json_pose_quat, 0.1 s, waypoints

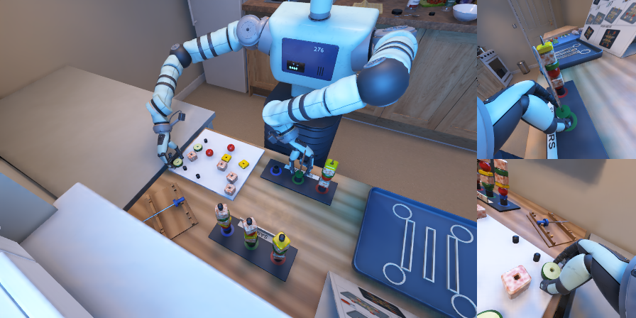R 561 -296 24, -5 42 -91, 99 12 0, 24, tips 13 13 105, 13 62 105, 5 36 62. L 415 118 42, 43 13 -89, 27 -96 0, 17, tips 14 -18 105, 12 -56 106, 6 -38 53. Base. Camera 857 199 634, -52 -38 -77, -51 86 -8
{"right": {"position": [0.561, -0.296, 0.024], "rotation": [0.161, -0.648, -0.730, -0.144], "gripper": 0.024, "thumb": [0.013, 0.013, 0.105], "index": [0.013, 0.062, 0.105], "middle": [0.005, 0.036, 0.062]}, "left": {"position": [0.415, 0.118, 0.042], "rotation": [0.034, -0.963, -0.134, -0.230], "gripper": 0.017, "thumb": [0.014, -0.018, 0.105], "index": [0.012, -0.056, 0.106], "middle": [0.006, -0.038, 0.053]}, "base": [0.000, 0.000, 0.000]}

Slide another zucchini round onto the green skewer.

{"right": {"rotation": [0.160, -0.644, -0.735, -0.142], "gripper": 0.018, "thumb": [0.012, 0.017, 0.105], "index": [0.013, 0.059, 0.105], "middle": [0.006, 0.037, 0.061]}, "left": {"position": [0.412, 0.118, 0.044], "gripper": 0.028, "thumb": [0.013, -0.010, 0.105], "index": [0.012, -0.067, 0.105], "middle": [0.006, -0.037, 0.058]}, "base": [0.001, 0.000, 0.000]}
